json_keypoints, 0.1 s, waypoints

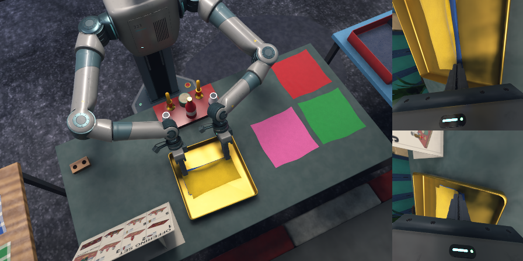R 718 -120 34, 52 -3 -85, -85 6 -52, 2. L 733 96 34, 52 -4 -85, -85 6 -53, 2. Base. Camera 1058 -155 1274, -38 13 -92, 41 91 -4
{"right": {"points": [655.1, -116.2, 136.2, 727.1, -120.8, 39.6, 708.3, -119.5, 28.1]}, "left": {"points": [670.0, 100.1, 136.5, 723.6, 96.5, 28.6, 742.3, 95.2, 40.2]}, "base": [0.0, 0.0, 0.000]}

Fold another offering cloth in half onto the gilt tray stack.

{"right": {"points": [653.9, -115.7, 133.8, 725.3, -120.1, 36.8, 705.8, -118.9, 25.0]}, "left": {"points": [667.8, 100.4, 134.4, 720.9, 96.9, 26.2, 740.4, 95.6, 38.2]}, "base": [-0.2, -0.2, 0.000]}
